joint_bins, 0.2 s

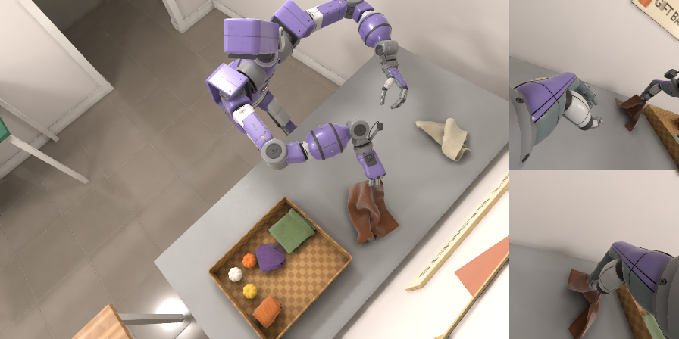R joints 113 24 -80 82 36 -91 88, 680 -121 184, 20 -3 -98, 82 -54 18, 0, tips 11 39 124, 19 44 123, 4 52 126, -13 47 122. L joints 89 75 -66 111 100 -23 49, 547 181 202, 9 -86 -51, -100 -10 0, 26, tips 15 -26 124, 21 -67 126, 4 -68 125, -13 -68 121. Torso joints 389. Base. Camera 790 -619 1311, -40 21 -89, 75 63 -19

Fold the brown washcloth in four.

135 132 134 140 136 127 112 0 128 128 128 128 128 128 128 128 128 128 128 128 128 128 128 128 128 128 128 70 128 128 128 128 128 128 128 128 128 128 128 128 128 128 128 128
